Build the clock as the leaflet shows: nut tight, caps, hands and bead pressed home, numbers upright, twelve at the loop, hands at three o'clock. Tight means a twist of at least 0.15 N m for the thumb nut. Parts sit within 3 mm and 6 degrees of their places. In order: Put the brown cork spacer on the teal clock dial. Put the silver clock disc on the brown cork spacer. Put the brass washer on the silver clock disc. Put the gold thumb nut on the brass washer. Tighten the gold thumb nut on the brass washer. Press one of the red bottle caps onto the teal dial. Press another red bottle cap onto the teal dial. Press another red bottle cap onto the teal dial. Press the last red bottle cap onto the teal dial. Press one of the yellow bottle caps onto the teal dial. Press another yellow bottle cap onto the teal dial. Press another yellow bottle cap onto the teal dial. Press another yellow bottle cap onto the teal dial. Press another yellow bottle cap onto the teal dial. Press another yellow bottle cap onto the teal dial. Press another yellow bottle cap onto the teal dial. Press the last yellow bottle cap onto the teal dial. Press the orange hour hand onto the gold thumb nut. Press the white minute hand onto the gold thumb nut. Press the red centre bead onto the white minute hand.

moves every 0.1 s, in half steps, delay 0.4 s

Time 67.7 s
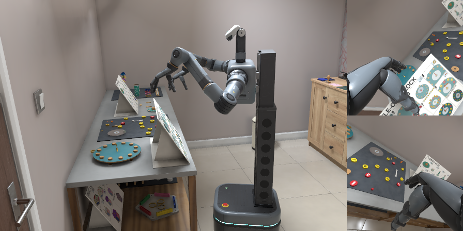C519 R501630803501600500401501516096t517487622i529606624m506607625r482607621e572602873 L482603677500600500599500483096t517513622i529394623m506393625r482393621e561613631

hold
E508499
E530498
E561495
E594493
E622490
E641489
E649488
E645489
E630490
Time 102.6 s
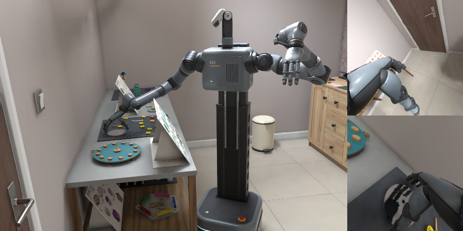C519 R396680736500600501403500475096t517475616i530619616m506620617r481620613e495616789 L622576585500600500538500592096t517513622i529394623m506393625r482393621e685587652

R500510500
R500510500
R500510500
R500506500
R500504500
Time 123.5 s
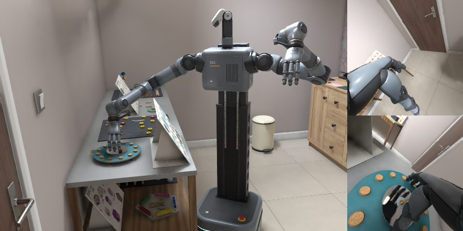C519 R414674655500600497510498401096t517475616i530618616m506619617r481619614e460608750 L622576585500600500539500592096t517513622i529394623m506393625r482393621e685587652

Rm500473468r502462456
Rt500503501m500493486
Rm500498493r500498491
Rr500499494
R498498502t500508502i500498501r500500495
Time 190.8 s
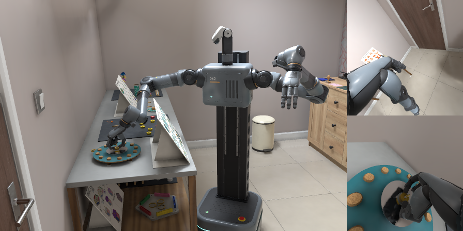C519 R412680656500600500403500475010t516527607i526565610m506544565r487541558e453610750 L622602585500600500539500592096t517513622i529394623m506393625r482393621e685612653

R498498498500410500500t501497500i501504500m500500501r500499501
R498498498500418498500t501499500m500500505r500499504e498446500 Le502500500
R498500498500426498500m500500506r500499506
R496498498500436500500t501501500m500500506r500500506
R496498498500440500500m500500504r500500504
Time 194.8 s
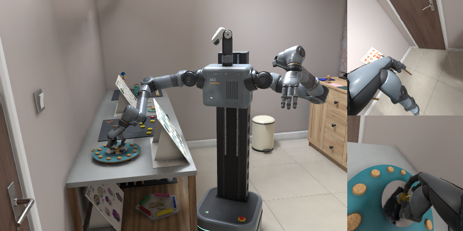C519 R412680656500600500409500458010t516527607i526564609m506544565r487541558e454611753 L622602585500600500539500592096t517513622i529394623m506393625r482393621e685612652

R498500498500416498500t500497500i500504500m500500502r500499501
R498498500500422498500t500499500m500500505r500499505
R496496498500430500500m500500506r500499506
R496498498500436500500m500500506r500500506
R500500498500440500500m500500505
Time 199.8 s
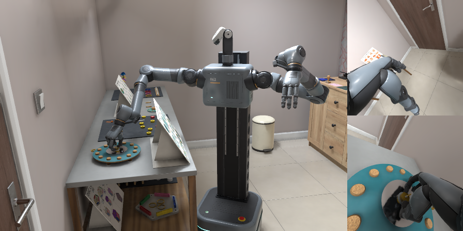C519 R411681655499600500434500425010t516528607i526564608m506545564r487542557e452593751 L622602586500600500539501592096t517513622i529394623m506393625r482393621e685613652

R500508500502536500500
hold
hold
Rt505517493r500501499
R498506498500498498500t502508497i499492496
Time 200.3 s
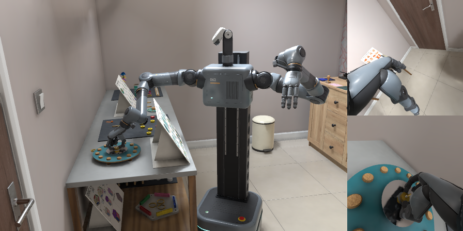C519 R412681656499600500402500481010t515528607i526564609m506545563r487542557e451603746 L622602585500600500539500592096t517513622i529394623m506393625r482393621e685612652

R498504498500494498500t500499500i500499500r500499500
R498500498500492500500i500501500r500499501
R498498498502492500500t500498500i500502500
R498500500502490500500t500498500i500503500
R498500500500482500500t500496500i500504500
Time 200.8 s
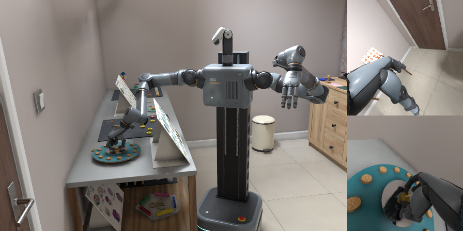C519 R412681656500600500402500480010t515528607i526564609m506545563r486543557e451603746 L622602585500600500539501592096t517513622i529394623m506393625r482393621e685612652

R496500500500448500500t500496500
R496500498500416500500
R498500500500412500500t501499500i500502500m500499502r500500502
R498498498500422498500t501501500i500501500m500499505r500499504
R498500498502430498500t502501500m500498507r500499505
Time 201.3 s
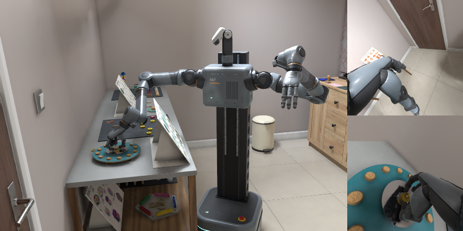C519 R411681655500600501406500466016t515524607i526568609m506545563r487542557e451601747 L622602585500600500538500592096t517513622i529394623m506393625r482393621e685612652

R498498498500438500500m500499507r500499506e500476490
R500500498500444500500m500500506r500499505
R498498500500448500500m500501504
R502500500500450500500m500501503r500500502
R502500498502444500500e495532488
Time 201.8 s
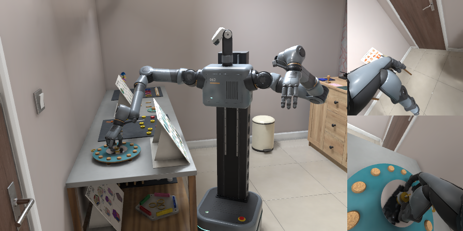C519 R411681655500600501456501410017t516523607i526570609m506543570r487541563e452591750 L622602585500600500538500592096t517513622i529394623m506393625r482393621e685612652

R504502496502432500500e493562486
R504502498500426498500
R502502498500416498500
R502498498502404500500
R506500498502422500500
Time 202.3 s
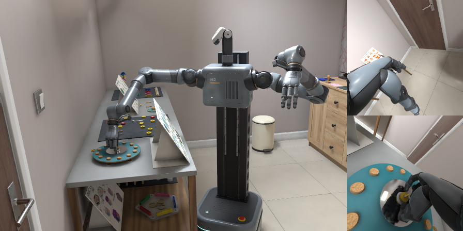C519 R411680655499600501500501400018t517523607i526570609m506544575r487540566e451594747 L622602585500600500539500592096t517513622i529394623m506393625r482393621e685612652

R504500498502460500500
hold
hold
hold
hold
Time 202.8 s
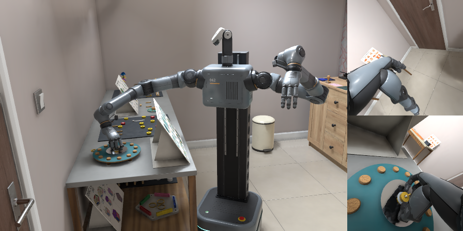C519 R411681654500600499566500425018t517523607i526570609m506544575r487540566e451611732 L622602585500600500538500592096t517513622i529394623m506393625r482393621e685613652

R500500500500502500500
R500498500500506500500t500505500i499495500
R498496502500510500500
R498496502500514500500
R498498502500514500500t501498500i500495500
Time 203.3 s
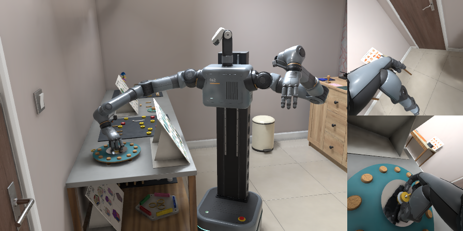C519 R411681654499600500566500425018t517523607i526570609m506544575r487540566e451611732 L622602585500600500538500592096t517513622i529394623m506393625r482393621e685613652

R500502500500514500500t501500499i500496498
R500506500498514500500t501508497i499490495m500500497r500500498
R498508502498514500500t502516494i499485491r500500497
R498510502500520500500t502517494i499485492m500500497
R496510502502554500500t503518493i499483491m500500497r500500497
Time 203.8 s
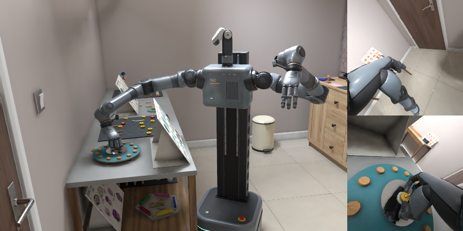C519 R411680654500600500557500418012t517525607i526564609m506544575r487540566e451609736 L622602585500600500538500592096t517513622i529394623m506393625r482393621e685613652

R494510504502586500500m500500497r500500497e503438560
R496510504500584500500m500500497e502434548
R496512504498566500500m500500497r500500497e505452530
R496512504500554500500e505466518
R496512504500552500500m500500497r500501497e505474514
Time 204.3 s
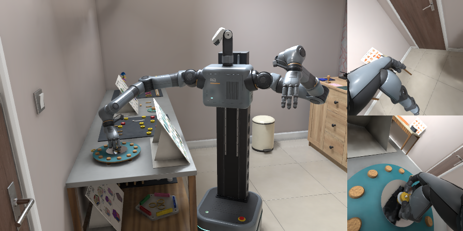C519 R411681654499600501520501402010t517527607i526564608m506544570r487540562e451602745 L623602585500600500539501592096t517513622i529394623m506393625r482393621e685613652

R496512502500552500500e502490510
R498512502500554500500m500500497r500501498e503510514
R498512502500556500500e503530518
R498512502500556500500e503540516 Le500502500
R498512502500568500500i499482491m500501499r500501499
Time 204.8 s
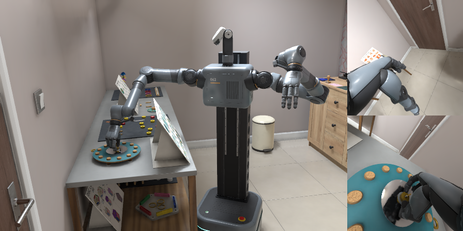C519 R411681655499600500472500404010t517527607i526564609m506544566r487541559e452593750 L623602585500600500538501592096t517513622i529394623m506393625r482393621e685612652

R500512502500590500500
R500510502498598500500
R500510502498584500500
R500510500500558500500
R498510500502528500500
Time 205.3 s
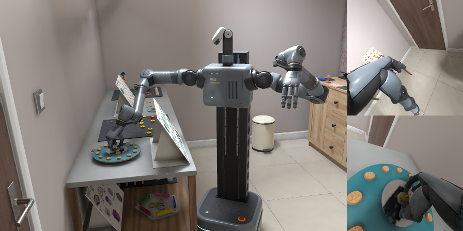C519 R411681656500600501425500434010t516527607i526564609m506544564r487542557e453599753 L623602586500600500539501592096t517513622i529394623m506393625r482393621e685612652

hold
hold
R498508500502498498500t505514494i499485492
R498506500502496498500t502506498i500494497
R498502500500494500500t500499500i500501500
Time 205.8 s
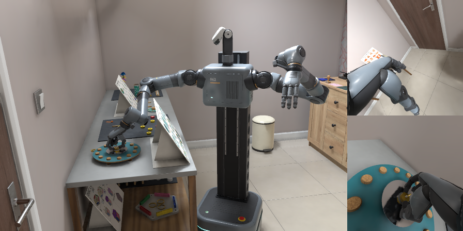C519 R412681656499600500402499481010t515528607i526564609m506545564r486543556e452610748 L622602585500600500539501592096t517513622i529394623m506393625r482393621e685612652

R498500500500492500500
R498500500502490500500t499497500i500502500
R498500500500480500500i500502500
R496500500500448500500t499495501i500504500
R496500498500416500500t500496500
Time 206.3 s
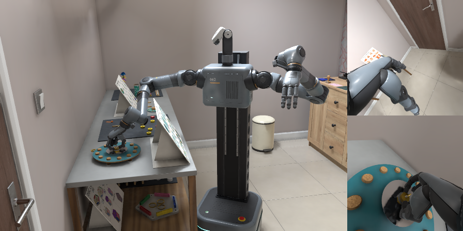C519 R412681656500600500402500478011t515527607i526565609m506545564r486543556e452610748 L622602585500600500539500592096t517513622i529394623m506393625r482393621e685612652

R498500498500410500500t500498500
R500500498500418498500t501501500i500502500m500499505r500499504e500448502 Le500502500
R498500498502426498500t502501500m500498507r500499505
R496496498500436500500m500498507r500499505
R498498500500442500500t502500500m500500506r500499506
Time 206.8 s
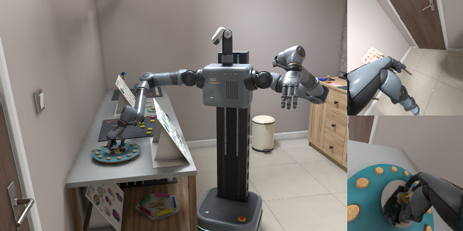C519 R411681655499600501427500431019t514521607i526569609m506545564r486543556e453600754 L622602585500600500538500592096t517513622i529394623m506393625r482393621e685612652

R498498500500444500500m500501505r500499505
R502500498500442500500r500499504
R504500494500434500500e497562484 Le500502500
R504502496502426498500r500500501e499588476
R502504502502416498500
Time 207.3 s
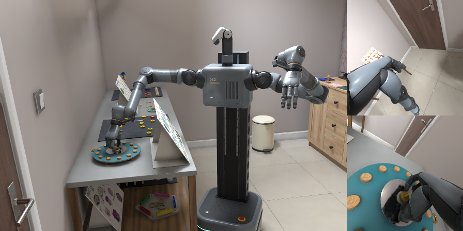C519 R410681655499600501473500404018t517522607i526570609m506543572r487541564e452594751 L622602585500600500539500592096t517513622i529394623m506393625r482393621e685613652

R502500500500404500500
R504498498500412500500
R504500496502448500500
hold
hold
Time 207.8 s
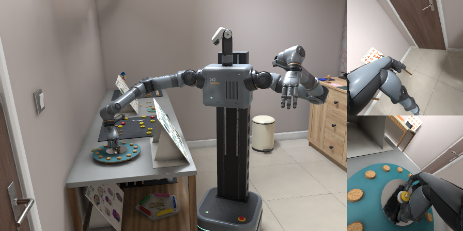C519 R411681655499600500539500408018t517522608i526570609m506544575r487540566e452609745 L622602585500600500539500592096t517513622i529394623m506393625r482393621e685613652

hold
R500500500500500500500
R500500500
hold
R500498500500502500500t500505500i499495500
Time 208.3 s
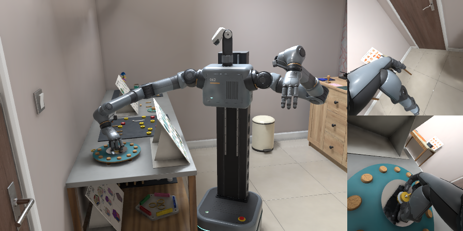C519 R411681654499600500566500425018t517522608i526570609m506544575r487540567e452615732 L622602585500600500538500592096t517513622i529394623m506393625r482393621e685613652

R500496500500508500500
R500496498500512500500i499495500
R500498498500514500500t500499500i499495500
R500500500500514500500t501499499i500498499
R500502500500514500500t501507497i499492496m500500498r500500498
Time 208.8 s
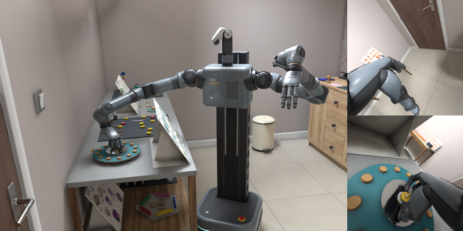C519 R411680654500600500565500424015t517524608i526568609m506544575r487540567e452615733 L622602585500600500538500592096t517513622i529394623m506393625r482393621e685613652

R498506502500514500500t502515494i499487492m500500497r500500497
R498508502500514500500t501512496i499490495
R498510502500522500500t501509498i499491497m500500497r500500497
R498510502500542500500t502510497i499490496m500500497r500500497
R496510502500558500500t503512496i499488495m500500497e502464554
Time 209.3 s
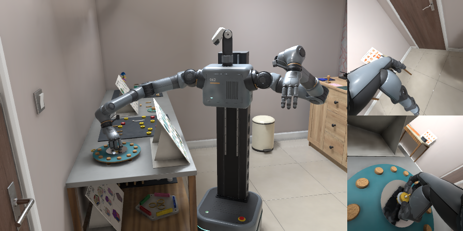C519 R411680654500600500555500416011t517526607i525564608m506544574r487540566e452614737 L622602585500600500539500592096t517513622i529394623m506393625r482393621e685613652

R496508502500566500500t504514495i499486494m500500497r500500497e500452548
R496508502500566502500t504516494i499484492m500500497
R496508502500566502500t504518493i499483491m500500497r500501497
R496510502500564500500m500500497
R498510502500562498500m500500497r500501498e505484516 Le500498500
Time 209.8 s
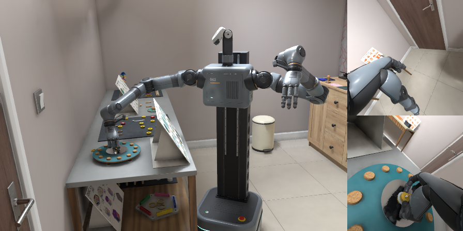C519 R411681654500600500522500403010t516527607i526564608m506544569r487540561e452610745 L622602585500600500539501592096t517513622i529394623m506393625r482393621e685613652

R498510502500560498500m500501498r500501498e505510518 Le500496500
R498508502500562500500e505528516
R500508502500566500500e504532510
R500508502500568500500
R500508500500566500500
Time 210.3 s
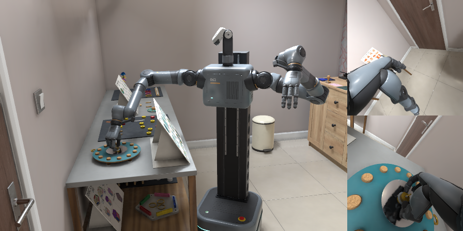C519 R411681655500600500460500409010t515527607i525563608m506544564r487542557e453599754 L622602585500600500539500592096t517513622i529394623m506393625r482393621e685613652

R500508500500560500500
R500508500500550500500
R500508500500530500500
hold
hold
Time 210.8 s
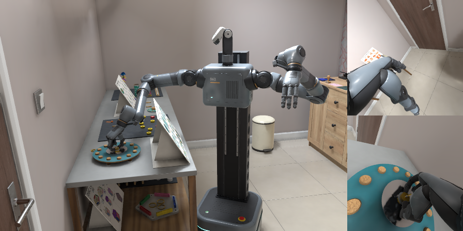C519 R411681655500600500419500442010t515528607i525563609m506545564r487542556e454606755 L622602585500600500539501592096t517513622i529394623m506393625r482393621e685612652

R498504498502498500500t505513495i499487493r500501500
R498502498502494500500t502505498i500495498r500501500
R498500498502492500500t500499500i500501500r500499500
R498498498500492500500r500499500
R498498500500490500500t500498500i500502500
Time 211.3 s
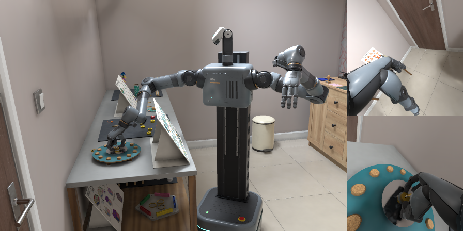C519 R411681656500600500410500457010t514528607i525564609m506545564r487542556e454611753 L622602585500600500539501592096t517513622i529394623m506393625r482393621e685612652

R498500500500482500500t500497500i500502500
R498500498502454500500t500496500i500504500
R498502498502426498500t500496500
R498500498500420498500e494446498
R496498500500428500500t501500500i500502500m500499504r500499504
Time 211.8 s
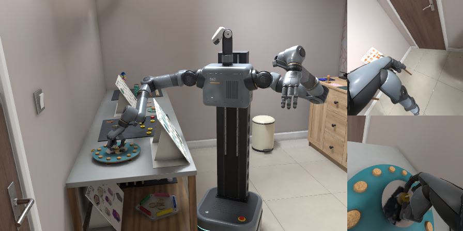C519 R411680655499600500414500450013t514526607i526566609m506545564r487542556e454610754 L622602585500600500538500592096t517513622i529394623m506393625r482393621e685612652

R496498500500436500500t502501500m500499507r500499505
R498500498500440500500t502501500m500498508r500499505
R500500498500440500500t502500500m500500506r500499506
R502500498500440500500m500500504r500499505
R502500498502430498500t501500500m500501503r500500504
